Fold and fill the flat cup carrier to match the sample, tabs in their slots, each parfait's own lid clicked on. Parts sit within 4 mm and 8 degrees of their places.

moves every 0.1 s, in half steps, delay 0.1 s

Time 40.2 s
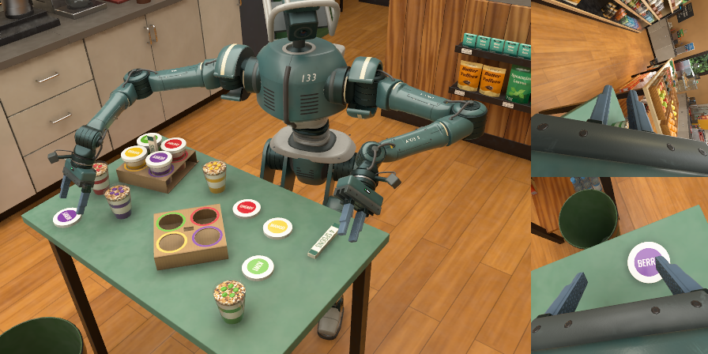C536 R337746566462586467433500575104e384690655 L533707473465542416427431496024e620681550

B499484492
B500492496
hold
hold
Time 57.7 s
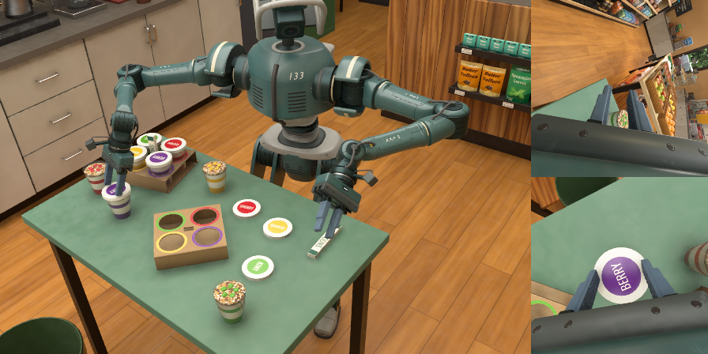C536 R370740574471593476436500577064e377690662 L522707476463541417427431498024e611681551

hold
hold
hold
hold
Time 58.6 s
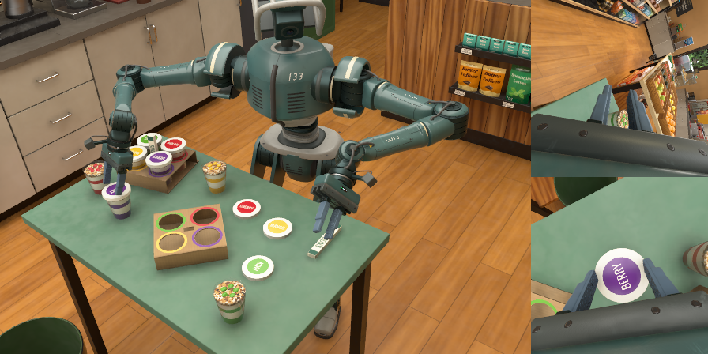C536 R370739574471593477436499577074e377689661 L522707475463542417427431498024e611681551

hold
hold
R500502500
R501512501
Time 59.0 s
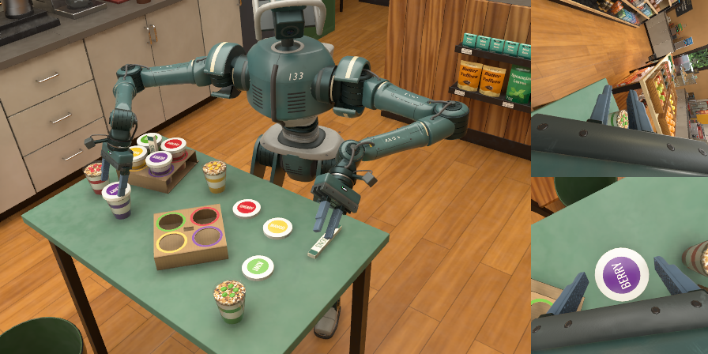C536 R371738574471593477436499577100e377689661 L522707476463542417427431498024e611681551

R503524503
R503526503
R501520501
R501512501
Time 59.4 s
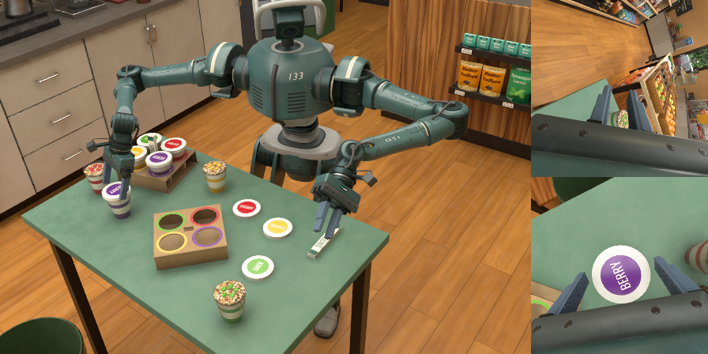C536 R371742575471593477436499577100e377690662 L522707476463542417427431498024e611681551

hold
hold
R500500500500500500483
hold
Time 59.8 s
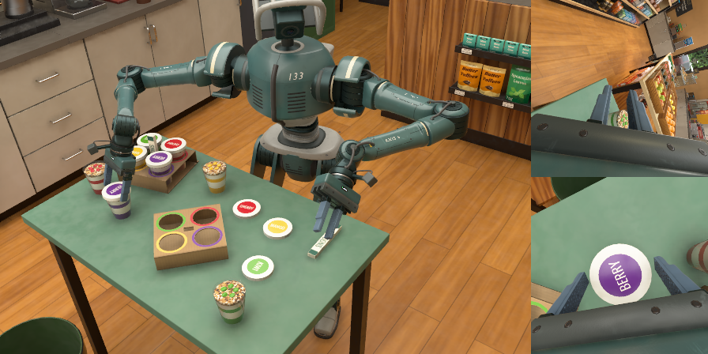C536 R371744575471593477436499577100e378691662 L522707476463542417427431498024e611681551

hold
hold
hold
hold
R500482500
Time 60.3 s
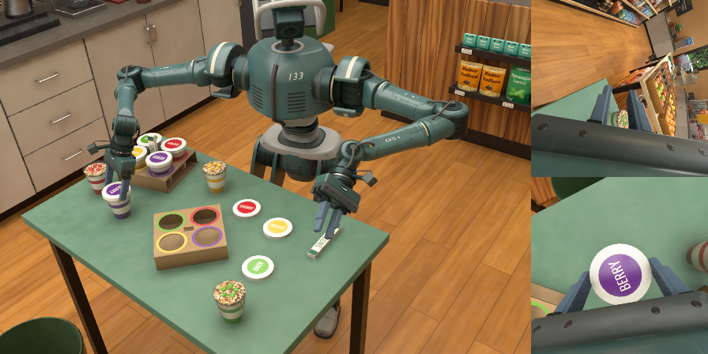C536 R371744575471593477436499577086e378691662 L522707476463542417427431498024e611681551

R504464499500498500500
R524450488501490499500
R549444479504480499500
R569446470506472497500
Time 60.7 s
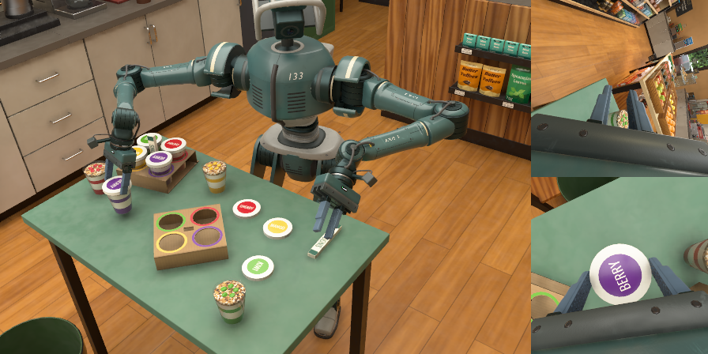C536 R375736573473594477432499573086e377690661 L522707476463542417427431498024e611681551

R580456468506466497500
R584462467506464497500e501492449
R584462467506464497500e503486445
R584464467506464497500
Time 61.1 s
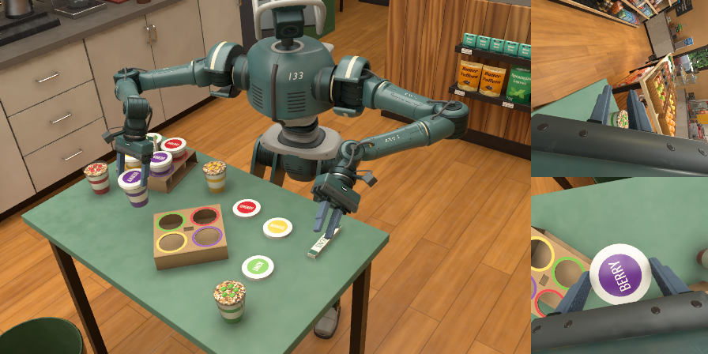C536 R391727567481595475416497554086e377688651 L522707475463542417427431498024e611681551

R584470467506466497500
R584482464506466497500
R584494464507464496500
R584502467507464496500
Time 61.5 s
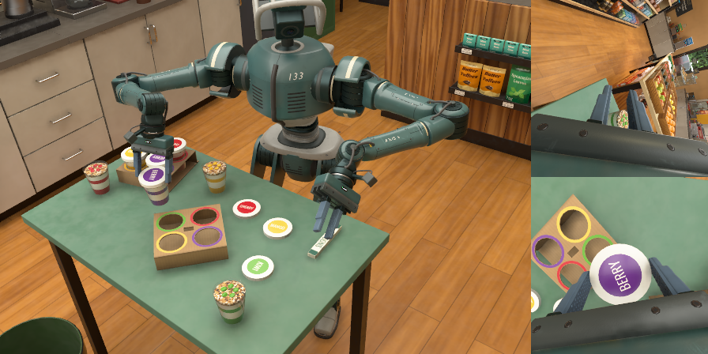C536 R410722559489596476405497530086e379687638 L522707476463542417427431498024e611681551

R586506468506466497500
R583508468506466497500
R583508468506464497500
R579508469506466497500
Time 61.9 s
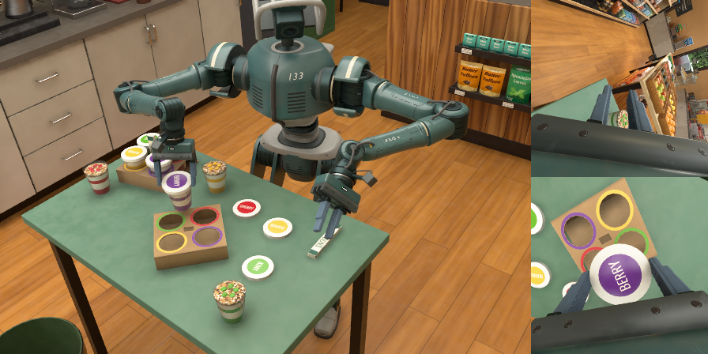C536 R427723552497598479400498504086e384688623 L522707476463542417427431498024e611681551

R571508473506470497500
R554506479504478499500
R536502485501486499500
R517500495
